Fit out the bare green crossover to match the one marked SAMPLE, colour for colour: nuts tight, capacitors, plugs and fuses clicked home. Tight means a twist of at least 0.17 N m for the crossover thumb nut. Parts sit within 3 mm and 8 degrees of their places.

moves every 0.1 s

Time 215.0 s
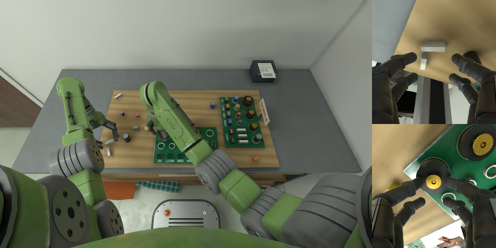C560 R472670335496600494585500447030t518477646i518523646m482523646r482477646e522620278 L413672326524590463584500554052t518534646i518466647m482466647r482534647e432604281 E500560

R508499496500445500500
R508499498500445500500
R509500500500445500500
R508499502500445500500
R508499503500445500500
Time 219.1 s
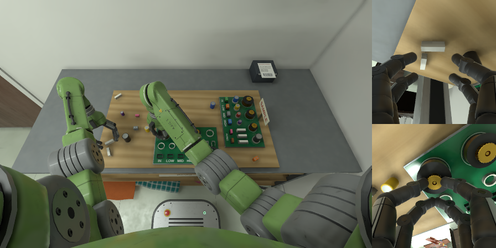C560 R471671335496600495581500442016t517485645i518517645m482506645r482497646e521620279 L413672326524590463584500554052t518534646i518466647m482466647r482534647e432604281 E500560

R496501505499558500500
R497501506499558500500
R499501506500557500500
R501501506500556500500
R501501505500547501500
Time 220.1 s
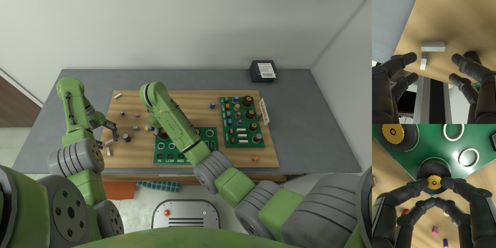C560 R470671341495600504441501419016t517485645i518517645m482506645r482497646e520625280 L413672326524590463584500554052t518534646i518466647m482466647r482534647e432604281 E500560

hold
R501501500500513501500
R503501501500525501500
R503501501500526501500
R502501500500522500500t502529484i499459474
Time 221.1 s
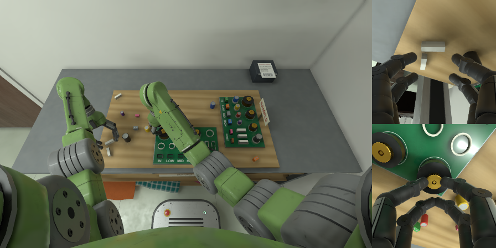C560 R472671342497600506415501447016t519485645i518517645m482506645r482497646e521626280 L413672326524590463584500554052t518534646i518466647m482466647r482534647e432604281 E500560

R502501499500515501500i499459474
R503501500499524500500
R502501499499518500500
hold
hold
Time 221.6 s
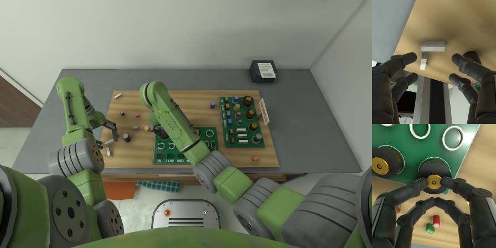C560 R472671343498600506405500469016t518485645i518517645m482506645r482497646e520626280 L413671326524590463584500554052t518534646i518466647m482466647r482534647e432604281 E500560

R500499498t501523489i499467483m500468479r500533477
Rt500508497i500488496m500488495r500513494
Rt500499500i500500501m500501500r500499500
Rt500499500i500501500
R501499499t500499499i500502499m500501499r500499499
Rt500499499i500503499m500501499r500499499
Rt500495500i500506500m500506500r500494500
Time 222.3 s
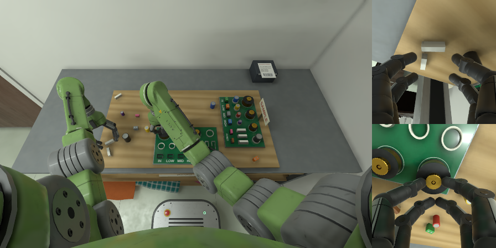C560 R473671342498600506405500470023t517481645i518520645m482509645r482494646e520626280 L413672326524590463584500554052t518534646i518466647m482466647r482534647e432604281 E500560

R501498499t501488501i500511502m500516501r500483501
R501497499t501490501i500508501m500516501r500481501
Rt501495501i500504501
Rt500501500i500499500r500492500
Rt500503500
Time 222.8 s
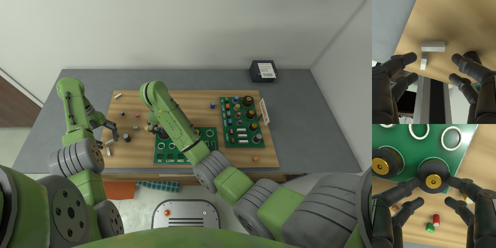C560 R473670343498600506405500470039t518472646i518527646m482526646r482474647e520626280 L413672326524590463584500554052t518534646i518466647m482466647r482534647e432604281 E500560

Rm500501500
Rt500501500m500499500r500502500
Rt500501500i500498500m500498500r500503499
R501499499501498500500t500511497i500484496m500484495r500517495
R498499498501480500500t500503500i500497500m500498500r500502500
R495500496500457500500t500509498i500488497m500488497r500512497
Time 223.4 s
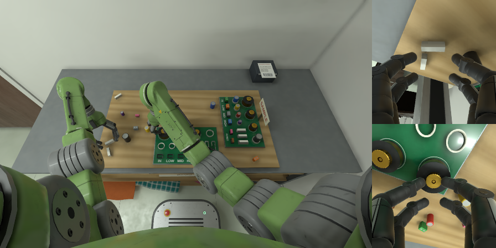C560 R472670342497600506414500450024t518479645i518519645m482518645r482483645e521626280 L413672326524590463584500554052t518534646i518466647m482466647r482534647e432604281 E500560

R495500494500446500500t500497502i500505502m500506503r500493502
R497500493500446500500m500505502
R498500495500463500500i500506502
R500499498500485500500i500503501
Ri500501500
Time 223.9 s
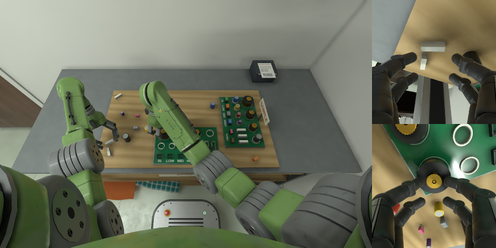C560 R470670340494600503462500407031t518477647i518524647m482522647r482477646e521625280 L413672326524590463584500554052t518534646i518466647m482466647r482534647e432604281 E500560

hold
Rt500502500i500498500m500498500r500501501
R501500499500501501500t500505500i500495500m500495500r500504500
R501500499500502501500t500505500i500495500m500495500r500505500
R501500499500502500500t500505500i500495500m500495500r500505500
R501500499500502500500t500505500i500495500m500495500r500505500
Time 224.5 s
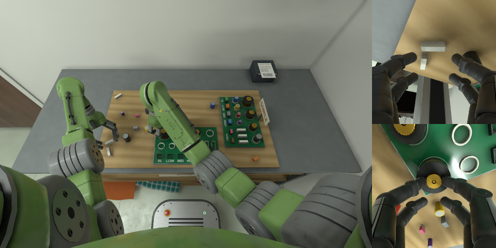C560 R470670340494600503460500408021t518482647i518519647m482517647r482482647e521625280 L413672326524590463584500554052t518534646i518466647m482466647r482534647e432604281 E500560

R501500499500502500500t500501500i500499500m500495500r500505500
R501501499500502500500m500495500r500505500
R501501499500502500500m500494500r500505500
R501500499500502500500m500494500r500505500
Rm500494500r500505500
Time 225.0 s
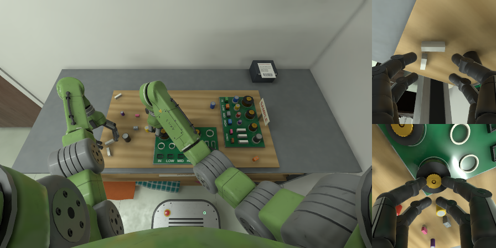C560 R470670340494600503457500410021t518482647i518519647m482509647r482489647e521625280 L413672326524590463584500554052t518534646i518466647m482466647r482534647e432604281 E500560

R501500499500502500500m500494500r500505500
Rr500505500
R501500499500502501500t500503499i500497499m500498499r500502499
R501500499500502501500t500507498i500491497m500492496r500507496
R501500499500502500500t500512496i500485495m500486493r500513493
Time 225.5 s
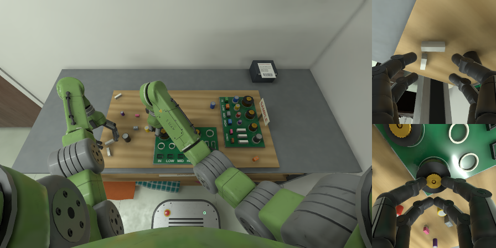C560 R470670341494600503454500411019t518483647i518518646m482505646r482493646e521625280 L413672326524590463584500554052t518534646i518466647m482466647r482534647e432604281 E500560

Rt500513495i500483493m500484491r500516492
hold
Rt500513495i500483494
hold
Rt500514494i500481492m500483491r500518491
R501501499500501501500t500524489i500468484m500471481r500530482
R501502499500502501500t501533481i500457472m500460468r500540469
R501502499500504500500i500456471m500460467r500540468
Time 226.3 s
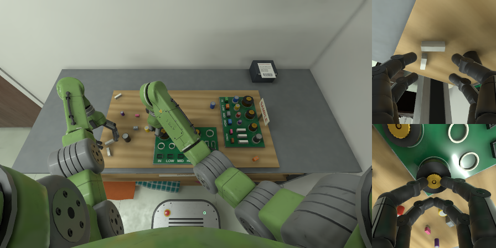C560 R470671341494600503451500413016t518485646i518517646m482504645r482494645e521625280 L413672326524590463584500554052t518534646i518466647m482466647r482534647e432604281 E500560

R501502499500507500500r500540469
R502502500500512500500
R502502500500517500500
R503502500500520501500
R503502500500521501500
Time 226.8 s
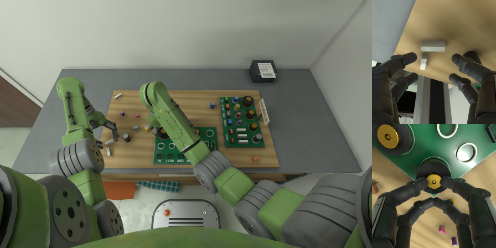C560 R471671342495600505430500428016t518485646i518517646m482504645r482494645e520626280 L413672326524590463584500554052t518534646i518466647m482466647r482534647e432604281 E500560

R502502500500516500500
hold
hold
R501500498t501528485i500461477m500464473r500535475
R501499498t500512495i500482493m500483491r500516492
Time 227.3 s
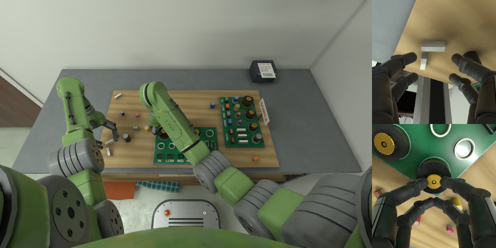C560 R471671342496600505424500435017t517484646i518517646m482504646r482494645e520626280 L413672326524590463584500554052t518534646i518466647m482466647r482534647e432604281 E500560

Rt500499500i500500501m500500501r500500501
R501499499i500501500m500501500r500499500
R501499499t501499500i500502500m500501500r500499500
Rt501499500i500502500m500501499r500499499
Rt500497499i500504499m500504499r500496499
R501498499t500490499i500511500m500516500r500485500
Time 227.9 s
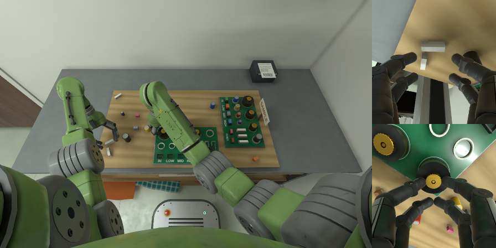C560 R471670342496600505423500436024t518480647i518520646m482507646r482491646e521626280 L413672326524590463584500554052t518534646i518466647m482466647r482534647e432604281 E500560

R501497499t501488500i500511500m500519501r500483501
Rt501494501i500506501m500516501
Rt501500500i500501500
Rt500503500i500497500r500497500
hold
Ri500498500 L501500499
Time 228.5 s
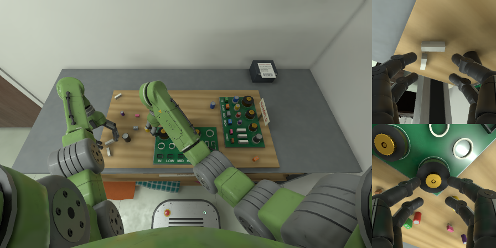C560 R471670342496600505423500436038t519473646i518527646m482526647r482474647e520626280 L413672326524590463584500554052t518534646i518466647m482466647r482534647e432604281 E500560

L501506498500501500500
L501512497500502500500
L501512498
L500507499
hold
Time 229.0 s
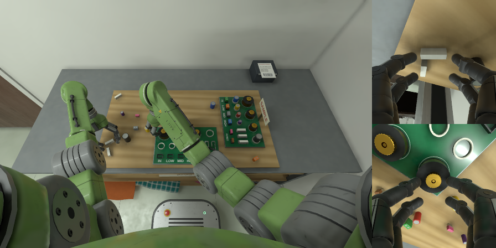C560 R471670342496600505423500436037t518473646i518526646m482526647r482474647e521626280 L413676326523590462585500552052t518534646i518466647m482466647r482534647e432607281 E500560

L501500499
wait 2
Lt500499500i500502500m500502500r500498500
L501500498t500493500i500507500m500507500r500492500
Lt500488500i500512500m500512500r500488500
Lt500492500i500508500m500508500r500493500
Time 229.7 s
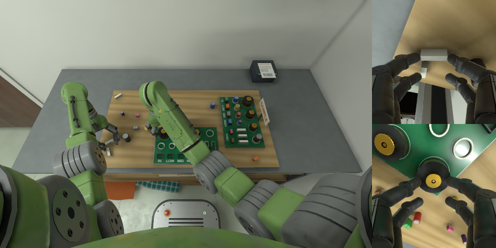C560 R471670342496600505423500436037t518473646i518526646m482526647r482474647e521626280 L413677325523590463585500552038t518526647i518473647m482474647r482525647e432607280 E500560

Lt500492498i500513497m500513497r500487497
Lt500481493i500530488m500527489r500473488
Lt500470486i500544476m500540478r500460477
Lt500468485i500545475m500533480r500467480
R501497499 Lt500467485i500544477m500522488r500478488
